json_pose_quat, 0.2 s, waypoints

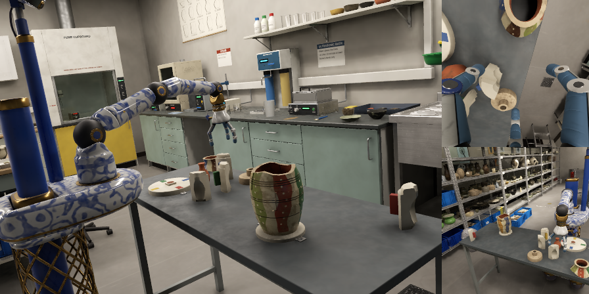R 709 103 171, 5 -2 -100, 94 -33 6, 116, tips 0 -66 147, 57 33 147, -57 33 147. Base. Camera -274 -1379 499, 53 82 -20, 82 -56 -13
{"arm": {"position": [0.709, 0.103, 0.171], "rotation": [0.024, 0.816, 0.577, 0.016], "gripper": 0.116, "thumb": [0.000, -0.066, 0.147], "index": [0.057, 0.033, 0.147], "middle": [-0.057, 0.033, 0.147]}, "base": [0.000, 0.000, 0.000]}

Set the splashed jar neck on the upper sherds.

{"arm": {"rotation": [0.025, 0.817, 0.576, 0.017], "index": [0.058, 0.033, 0.147]}, "base": [0.000, 0.040, 0.000]}
